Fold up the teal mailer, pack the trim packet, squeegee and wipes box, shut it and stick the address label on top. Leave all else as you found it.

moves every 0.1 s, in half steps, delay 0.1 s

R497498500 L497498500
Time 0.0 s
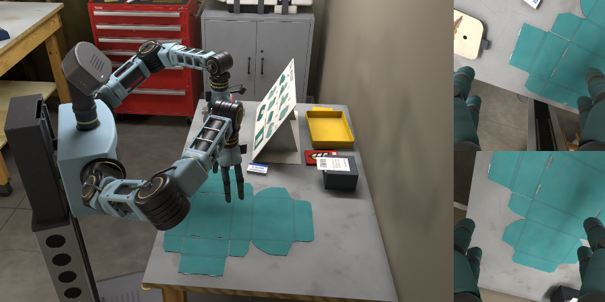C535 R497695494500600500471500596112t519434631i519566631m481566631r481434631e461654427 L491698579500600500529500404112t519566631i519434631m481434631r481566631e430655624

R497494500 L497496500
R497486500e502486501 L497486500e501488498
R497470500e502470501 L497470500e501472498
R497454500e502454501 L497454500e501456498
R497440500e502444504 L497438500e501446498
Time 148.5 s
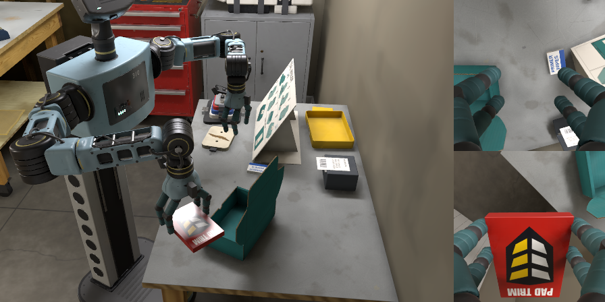C535 R470682450500600499574500567083t518451631i519550631m481550632r481451631e394637445 L505697573500600500549500587059t519538631i519462631m481463631r481538631e498654649

R504534658502400501500e542500511
R516550652502400501500e558506515
R527564643502400501500e574512521
R544580630503400500500
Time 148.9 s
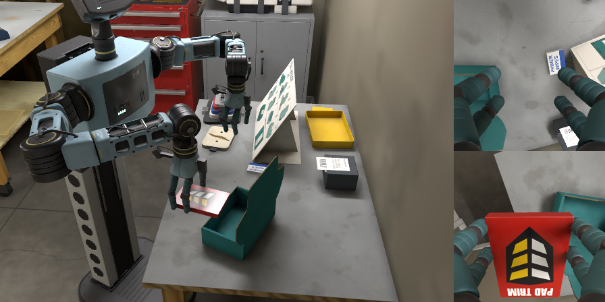C535 R472688474500600499529501596083t518451631i519550631m481550632r481451631e399637446 L505697574500600500549500587059t519538631i519462631m481463631r481538631e498654649

R557592615503400500500
R570606598503400500500
R577614581501400498500
R586618565501398498500e594556561
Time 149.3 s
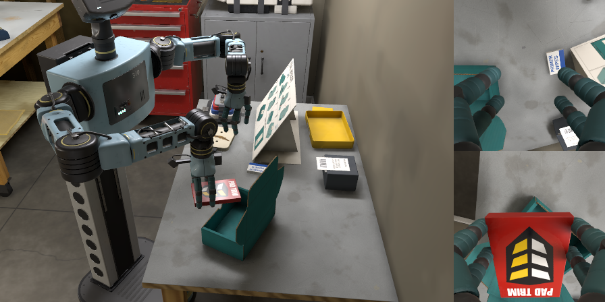C535 R481703491499600500476500597083t518451631i519550631m481550632r481451631e414641451 L505697574500600500549500587059t519538631i519462631m481463631r481538631e498654649

R591622551501398498500e592556571
R595622539502400497500 Le501500498
R592618530501404496500
R569584518501430496500
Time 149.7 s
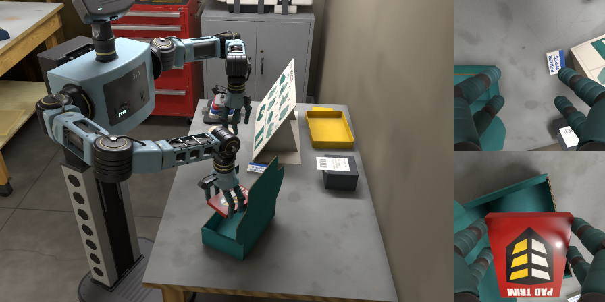C535 R496722499498600500429498570083t518451631i519550631m481550632r481451631e429650462 L505697574501600500549500587059t519538631i519462631m481463631r481538631e498655648

hold
hold
R502504501
R498502499500498497500
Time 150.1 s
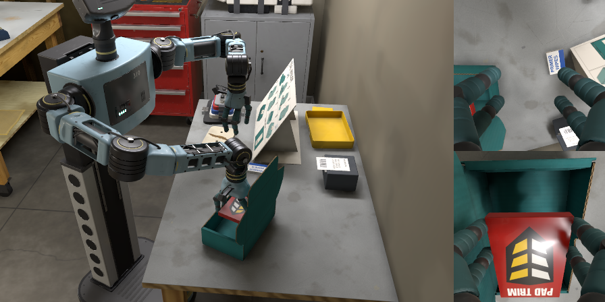C535 R503730501499600500414499551083t518451631i519550631m481550632r481451631e435656470 L505697574500600500549500587059t519538631i519462631m481463631r481538631e498654649

hold
hold
R498522499
R497546500
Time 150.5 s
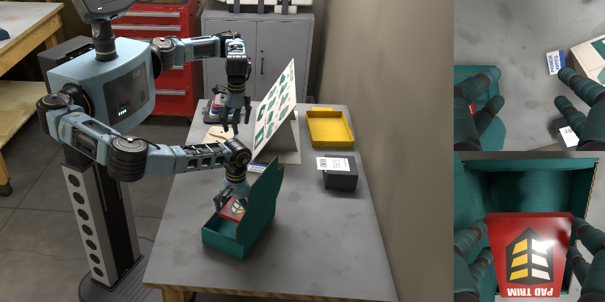C535 R503731501500600500414500551083t518451631i519550631m481550632r481451631e435656470 L505697574500600500549500587059t519538631i519462631m481463631r481538631e498654649

R497566500
R497572500
R497574500
R497572500
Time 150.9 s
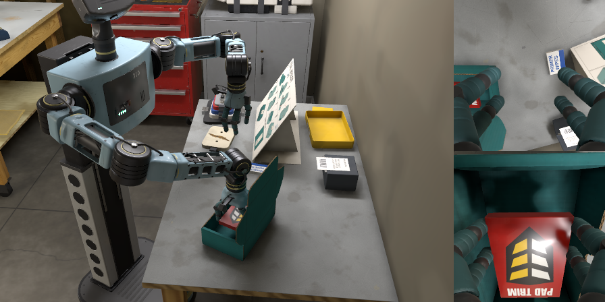C535 R503741501500600500414500551083t518451631i519550631m481550632r481451631e436661472 L505697574500600500549500587059t519538631i519462631m481463631r481538631e498654649

R496562499
R496548499
R497532498
R498520499
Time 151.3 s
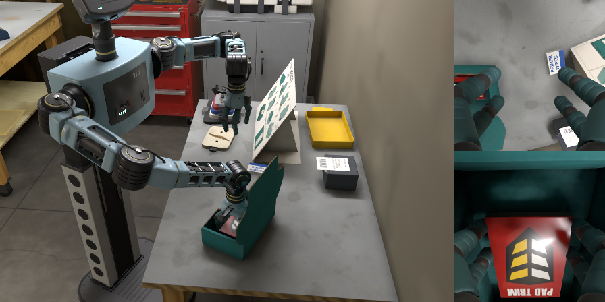C535 R503750501500600500414500551083t518451631i519550631m481550632r481451631e436667475 L505697574500600500549500587059t519538631i519462631m481463631r481538631e498654649

hold
R497504500
hold
hold
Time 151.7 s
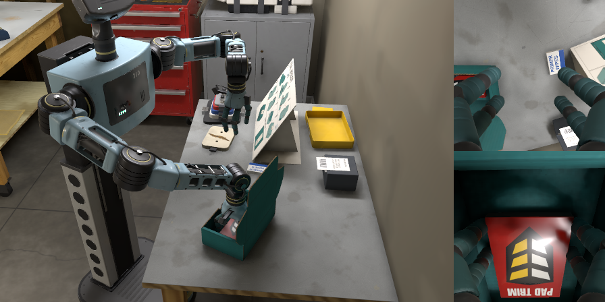C535 R503752501500600500414500551083t518451631i519550631m481550632r481451631e436668476 L505697574500600500549500587059t519538631i519462631m481463631r481538631e498654649

hold
hold
hold
R497496498
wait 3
Rt500510501i500484501m500485501r500516501 Lt500506500i500494500m500494500r500506500
Rt500503500i500495500m500495500r500505500 Lt500518500i500482500m500482500r500517500
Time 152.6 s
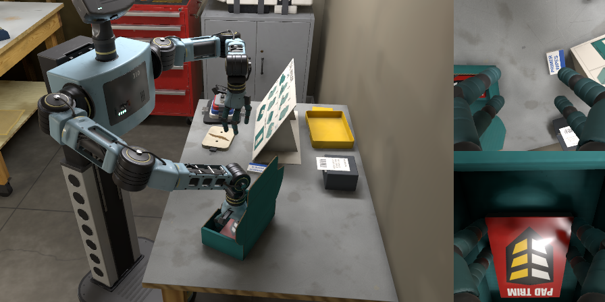C535 R503752501500600500414500551083t518451631i519550631m481550632r481451631e436668475 L505697574500600500549500587059t519538631i519462631m481462631r481538631e498654649

Rt500499500i500501500m500501500r500499500 Lt500525501i500473500m500472500r500527500
Rt500497500i500503500m500503500r500497500 Li500477500
Rt500495500i500504500m500505500r500495500 Lt500513499
Rt500491500i500508500m500509500r500492500 Lt500505499
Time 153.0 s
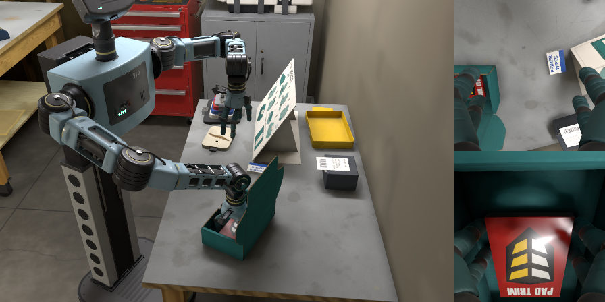C535 R503752501500600500414500551089t518448631i519553631m481553632r481448631e436668475 L505697574500600500549500587109t519562632i519437632m481437631r481563632e498654649

R497500500t500493500m500507500
Rt500496500i500504500m500503500 Lt500501500
hold
hold
hold
